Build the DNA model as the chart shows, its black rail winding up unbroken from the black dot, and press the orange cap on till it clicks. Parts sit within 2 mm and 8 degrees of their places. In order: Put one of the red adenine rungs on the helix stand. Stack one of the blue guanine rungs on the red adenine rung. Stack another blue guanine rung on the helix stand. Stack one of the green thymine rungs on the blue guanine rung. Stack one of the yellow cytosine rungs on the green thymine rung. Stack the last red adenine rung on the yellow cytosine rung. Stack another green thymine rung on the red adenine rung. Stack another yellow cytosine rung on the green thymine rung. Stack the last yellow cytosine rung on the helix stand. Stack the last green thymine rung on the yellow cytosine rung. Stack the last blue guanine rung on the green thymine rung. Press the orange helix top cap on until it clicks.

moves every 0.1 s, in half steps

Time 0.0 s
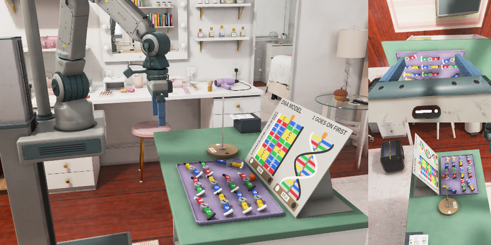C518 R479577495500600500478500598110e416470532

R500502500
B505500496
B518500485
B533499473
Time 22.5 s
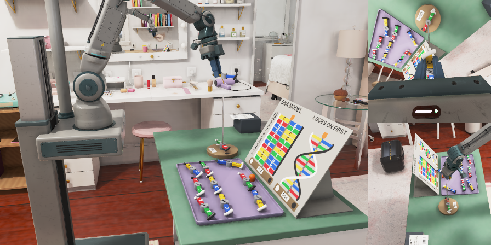C518 R538559586525595481562500578013e448472564

R500502500
hold
hold
hold
R500532500
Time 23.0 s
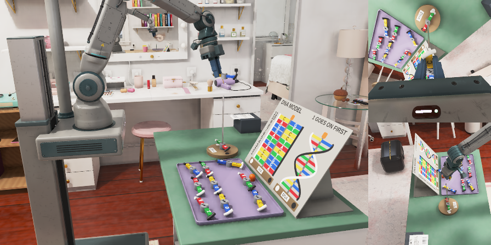C518 R538559586525595481562500578013e448472564

R498560501
R501574502
R500570500e529514501
R500556500
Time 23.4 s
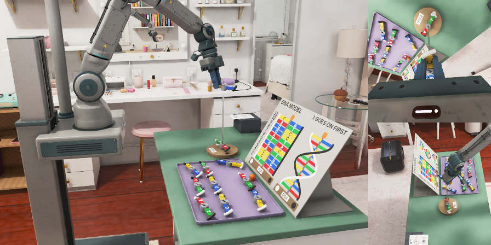C518 R538571586525595481562500578013e453474565

R499538498
R498526501
R498522501
hold
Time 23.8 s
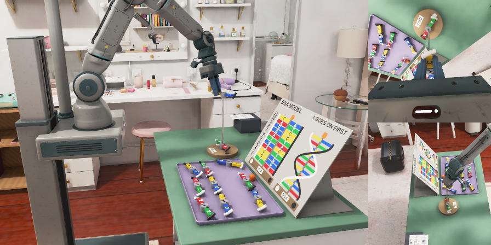C518 R537579586525595481562500578013e456476566

R502506499
R502502499
R502502499500500500500
R502506499
R502524499
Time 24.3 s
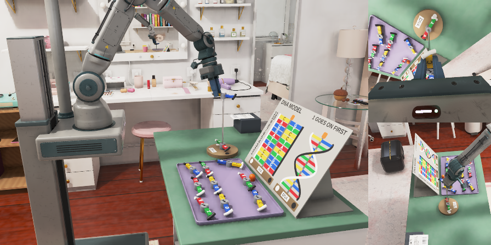C518 R537580586525595481562500578013e456476566

R502548499
R502572499
R502588499
R500598500
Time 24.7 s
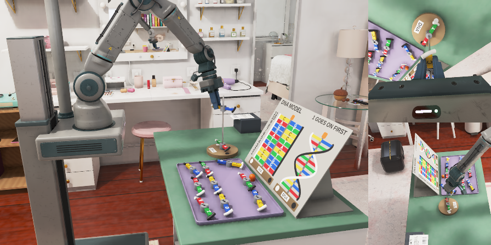C518 R537596586525595481562500578013e463480569

R500598500
R500596500
R500596500
R500596500e545546529
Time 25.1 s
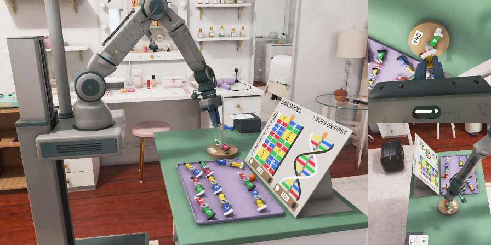C518 R537617586525595480562500578013e473490576

R500592500
R500570500
R500546500
R500528500
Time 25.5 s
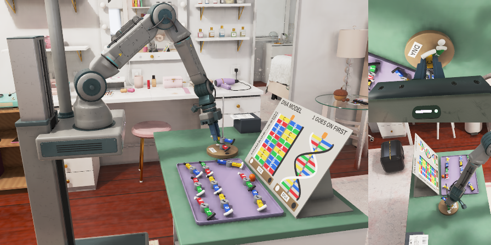C518 R537630586525595481562500579013e480498582

R500520500
hold
hold
R500504500501500502513
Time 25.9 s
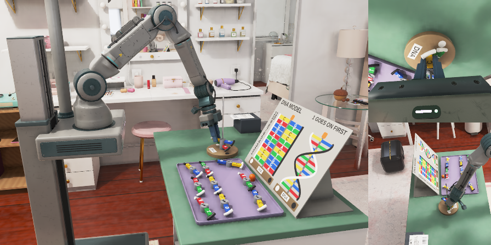C518 R537631586525595480562500578013e480500584

R500502500
hold
hold
hold
hold
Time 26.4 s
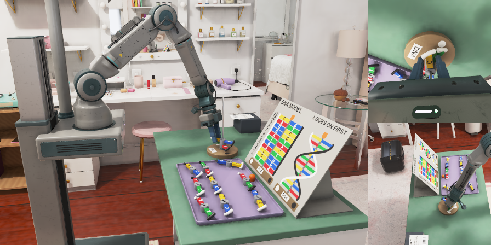C518 R537631586524595481562500578026e481500583

R497476499
R492450497
R465440489500498500500
R436450477500494500500
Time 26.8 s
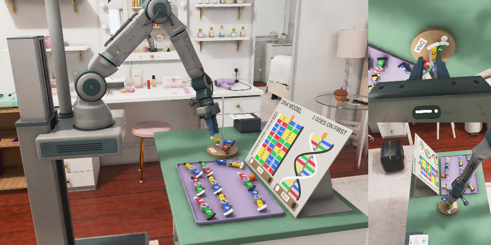C518 R532621584525595481561500579026e475493579

R418466461500492500500
R417484446500492500500
R428500431500492500500e458468487
R445510421500492500500
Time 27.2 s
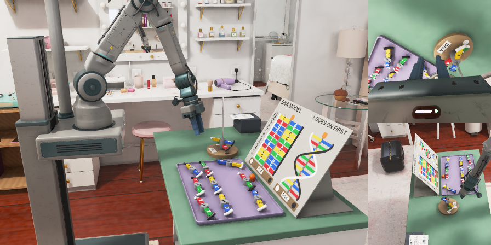C518 R516618572526595483556499583026e464483578

R481522415500492500500
R520530413498492501500
R553534426498492501500
R574532439500492500500
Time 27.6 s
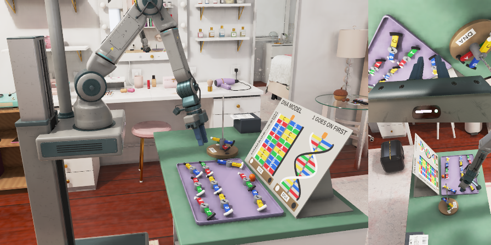C518 R522623555527595484550500586026e469486575

R581526455500492500500
R577522468500492500500
R561516479500492500500
R544512486500494500500
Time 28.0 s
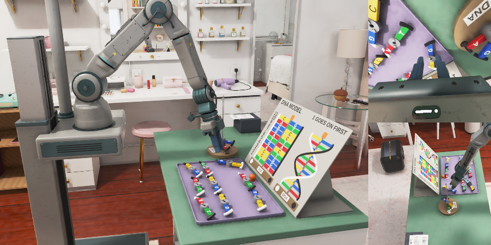C518 R536627548527595486545500589026e479493557

R524506494
hold
hold
hold
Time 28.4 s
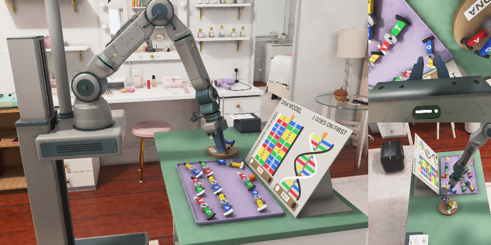C518 R538628548527595486545500589026e481495554

R502528499
R504552498
R502556499
R500546500
